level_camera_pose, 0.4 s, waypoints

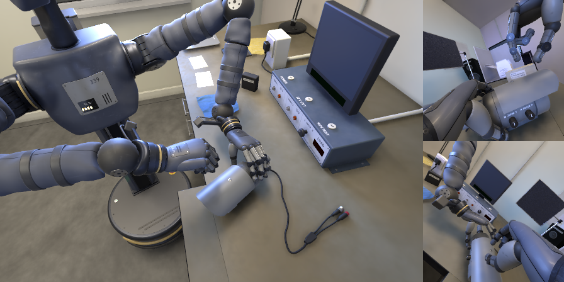R -38 462 331, 38 92 11, 86 -40 33, 10, tips 15 29 124, 15 65 125, 6 44 75, -10 40 66, -22 39 60. L 62 553 363, 8 70 -71, -50 64 58, 90, tips 15 4 124, 21 -99 126, 4 -102 125, -13 -103 122, -28 -102 104. Camera 607, -5 74 67, 100 6 0
R490615333538592511586460533010t500500500i500500500m500500500r500500500l500500500 L516638341508570429450564558090t500500500i500500500m500500500r500500500l500500500

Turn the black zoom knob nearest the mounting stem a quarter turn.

R491616333538592511586460533011 L515639341508570429450564558080t500496500i500505500m500508500r500508500l500504502
